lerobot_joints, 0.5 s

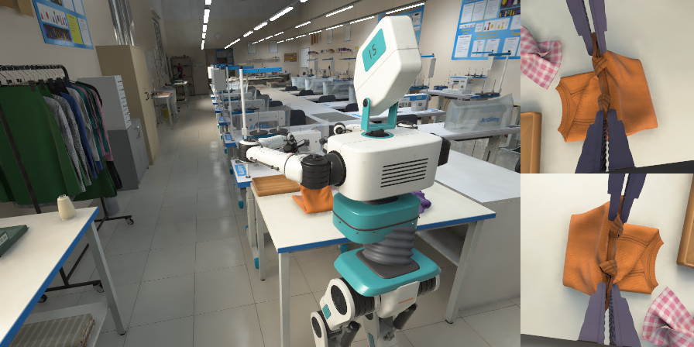R joints 88 31 -87 89 -88 80 -30, 518 -86 155, 6 20 -98, 100 -5 5, 6. L joints 92 29 -97 84 -73 64 -43, 524 33 153, 2 -41 -91, -100 7 -5, 4. Torso joints 353. Base. Camera -691 648 743, 89 -27 -37, -31 -95 -5
{"right_j1.pos": 88.1, "right_j2.pos": 30.5, "right_j3.pos": -87.4, "right_j4.pos": 88.6, "right_j5.pos": -88.4, "right_j6.pos": 80.0, "right_j7.pos": -29.6, "right_grip.pos": 5, "left_j1.pos": 92.2, "left_j2.pos": 28.8, "left_j3.pos": -96.7, "left_j4.pos": 84.0, "left_j5.pos": -73.3, "left_j6.pos": 64.2, "left_j7.pos": -43.3, "left_grip.pos": 3, "t1.pos": 353.5, "forward.pos": 0.0, "left.pos": 0.0, "turn_left.pos": 0.0}

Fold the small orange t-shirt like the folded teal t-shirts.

{"right_j1.pos": 84.2, "right_j2.pos": 23.0, "right_j3.pos": -88.1, "right_j4.pos": 69.2, "right_j5.pos": -89.5, "right_j6.pos": 76.7, "right_j7.pos": -41.9, "right_grip.pos": 4, "left_j1.pos": 86.2, "left_j2.pos": 19.1, "left_j3.pos": -95.4, "left_j4.pos": 61.9, "left_j5.pos": -71.8, "left_j6.pos": 65.2, "left_j7.pos": -56.5, "left_grip.pos": 0, "t1.pos": 353.4, "forward.pos": 0.0, "left.pos": 0.0, "turn_left.pos": 0.0}
